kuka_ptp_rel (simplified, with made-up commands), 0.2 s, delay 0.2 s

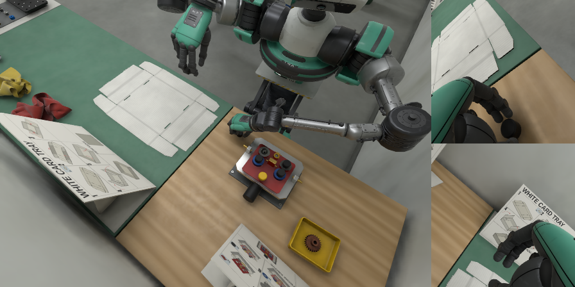R joints 119 52 -65 109 83 -104 55, 469 -179 359, 0 0 -100, 100 -1 0, 23, tips 15 28 124, 24 66 126, 6 66 125, -10 40 66, -21 39 60. L joints 104 34 -107 113 103 -41 -24, 379 -49 22, -1 0 -100, 8 100 0, 27, tips 15 -25 124, 24 -66 126, 6 -68 125, -10 -40 66, -22 -39 59. Torso joints 219. Base. Camera 842 97 766, -43 -24 -87, -53 85 3

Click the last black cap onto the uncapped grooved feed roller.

L: PTP_REL {A1 -0.03, A2 -0.02, A3 0.01, A4 -0.06, A5 0.03, A6 -0.02, A7 -0.05}
L: GRIP(18.8)
L: SET_thumb({thumb_x 0.0, thumb_y 3.7, thumb_z 0.1})
L: SET_index({index_x 0.2, index_y -2.3, index_z -0.7})
L: SET_middle({middle_x 0.0, middle_y 2.8, middle_z 0.0})
